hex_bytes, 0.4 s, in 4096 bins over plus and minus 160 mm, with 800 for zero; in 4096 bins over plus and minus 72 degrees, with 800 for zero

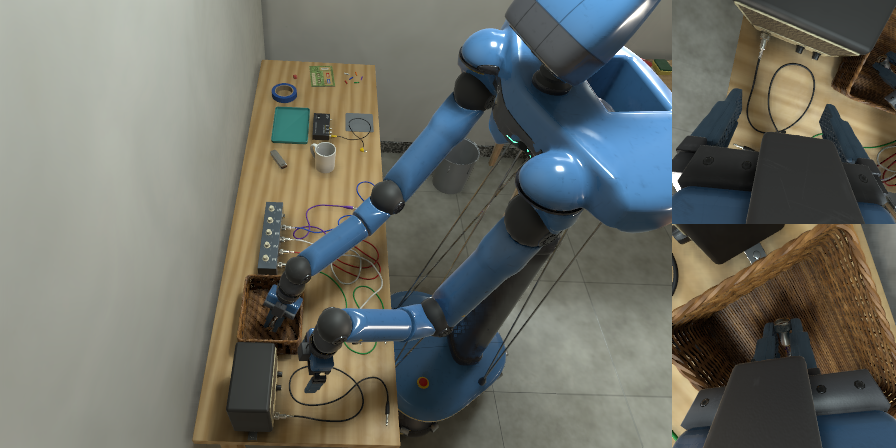R -124 1316 660, -35 90 -27, -90 -24 35, 18. L -11 1165 468, -24 97 -4, -15 0 99, 94. Base. Camera 1373, 4 78 62, 100 -5 0

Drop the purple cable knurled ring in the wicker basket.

8077F27FA800800800FFE800800800800800800000800800800
